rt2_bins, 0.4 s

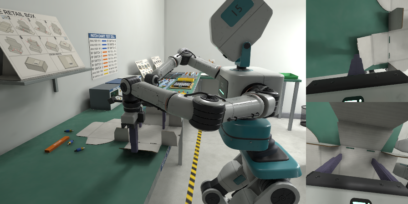R 491 -90 15, 0 0 -100, -100 10 0, 120. L 517 265 57, 0 -8 -100, -10 -99 8, 0. Base. Camera 351 1032 461, 11 -96 -26, -99 -12 -1

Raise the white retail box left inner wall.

0 128 128 128 128 128 128 15 124 95 140 98 132 129 254 128 128 128
